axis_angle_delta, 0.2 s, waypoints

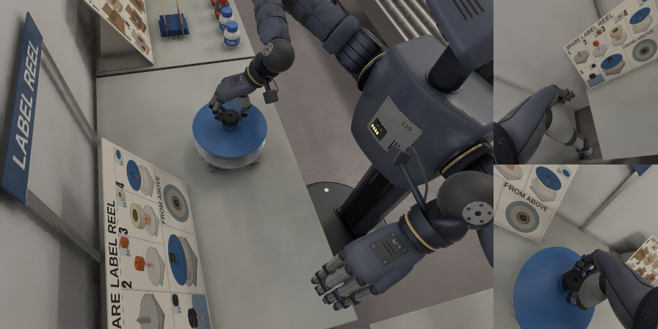R 443 -249 149, -1 0 -100, 89 -45 -1, 39, tips 16 21 124, 21 76 125, 3 74 125, -13 68 122, -27 70 109. L 456 230 284, 0 0 -100, -100 0 0, 96, tips 15 12 123, 21 -106 124, 4 -106 125, -13 -107 122, -28 -104 102. Base. Camera 702 268 833, -28 -45 -85, -89 45 6

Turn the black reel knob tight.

right position: 0.1 0.2 0.1; rotation: -0.03 0.00 -1.00 16.8; gripper: 2.5; thumb: 0.0 0.4 0.0; index: 0.0 -0.4 0.0; middle: 0.0 -0.2 0.0; ring: 0.0 0.0 0.0; little: 0.0 0.0 0.0
left position: 0.0 0.0 0.0; rotation: -0.93 -0.07 -0.37 0.1
base: 0.0 0.0 0.0
